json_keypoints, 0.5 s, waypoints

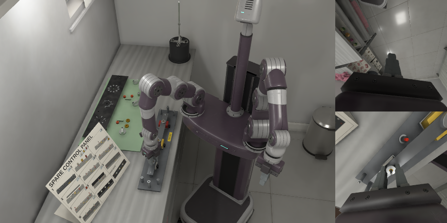R 342 -236 886, -1 0 -100, -100 9 1, 25. L 289 331 1143, 21 0 -98, 0 100 0, 0. Base. Camera 1127 557 2309, -55 -47 -69, -63 78 -3
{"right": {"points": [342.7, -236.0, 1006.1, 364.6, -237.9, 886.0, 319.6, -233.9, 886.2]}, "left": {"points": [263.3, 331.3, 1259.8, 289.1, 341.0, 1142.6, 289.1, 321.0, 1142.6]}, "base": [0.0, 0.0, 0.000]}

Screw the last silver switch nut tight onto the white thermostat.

{"right": {"points": [342.7, -237.0, 1006.3, 349.3, -254.6, 886.2, 334.6, -218.2, 886.5]}, "left": {"points": [263.0, 331.3, 1259.9, 288.8, 340.9, 1142.7, 288.8, 320.9, 1142.7]}, "base": [-0.1, 0.0, 0.000]}
